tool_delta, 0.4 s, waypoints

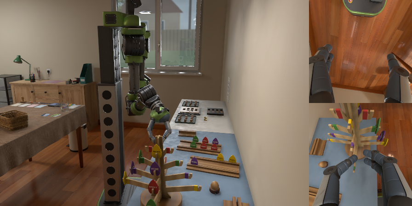R 16 397 941, -7 75 -66, -100 -1 10, 13, tips 0 -16 145, 12 15 146, -12 15 147. L -154 517 2048, 0 100 0, -100 0 5, 126, tips 0 75 145, 12 -74 147, -12 -74 147. Base. Camera 1404, 0 24 97, 100 0 0

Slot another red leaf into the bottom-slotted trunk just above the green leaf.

R380393432539502455500t500499500i500500500m500500500 L500500500 B500500500
